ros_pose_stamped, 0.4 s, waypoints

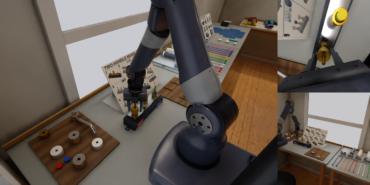R 397 -77 103, 0 0 -100, -83 -55 0, 48. Base. Camera 56 388 655, 45 -65 -61, -81 -59 3
pose: {position: {x: 0.3969, y: -0.0775, z: 0.1026}, orientation: {x: 0.881, y: -0.473, z: -0.001, w: 0.001}}
gripper: {position: 0.0479}
base: {forward: 0.0000, left: 0.0000, turn_left: 0.000}

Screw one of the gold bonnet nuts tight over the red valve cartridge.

pose: {position: {x: 0.3968, y: -0.0775, z: 0.1024}, orientation: {x: 0.968, y: -0.252, z: -0.001, w: 0.002}}
